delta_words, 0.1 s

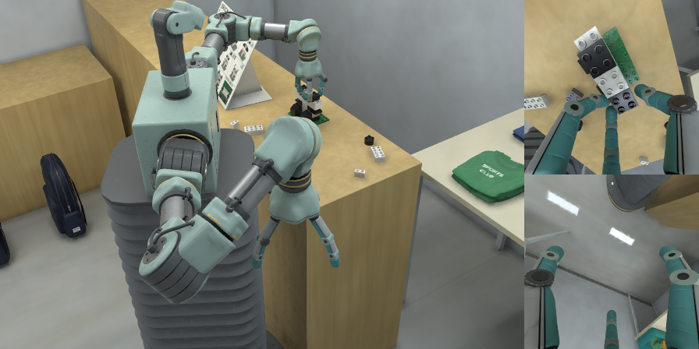R 25 757 792, 0 100 0, 88 0 48, 142, tips 0 -82 147, 71 41 147, -71 41 147. L 115 993 1789, 2 100 1, 86 -2 51, 29, tips 0 46 146, 10 -6 146, -10 -6 146. Base. Camera 2048, -3 59 80, 100 5 0

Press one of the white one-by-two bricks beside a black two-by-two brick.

R right 0 L up 8 near 1 tipaway 0 close 1t500499500i501500500m500500500 B500500500
